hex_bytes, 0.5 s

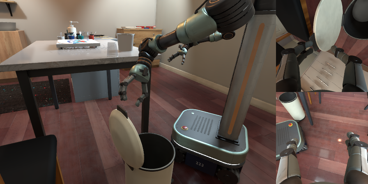R 347 289 1395, -58 67 -46, -64 -3 77, 126, tips 0 -75 146, 12 74 147, -12 74 147. L -22 267 547, -30 77 -56, 80 53 29, 48, tips 0 33 145, 12 -32 147, -12 -32 146. Camera 896, 1 39 92, 100 -2 0

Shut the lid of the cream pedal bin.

8048008028008008000008008008008008008008008008007E776C8237FA7EF7FE9E3800800800800800800800800800
